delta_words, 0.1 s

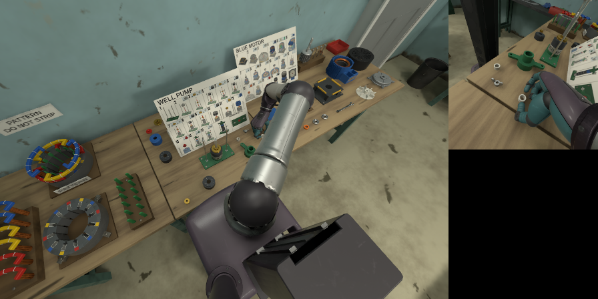R 206 828 555, 23 93 -28, -76 -1 -65, 14, tips 17 26 106, 17 68 107, 7 43 74, -10 40 66, -21 39 59. Base. Head -31 60. Camera 834, 0 87 50, 100 0 0

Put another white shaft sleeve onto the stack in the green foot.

R right 1 down 8 near 1 tipaway 0 open 1t500500500i500500500m500501499r500500500l500500499
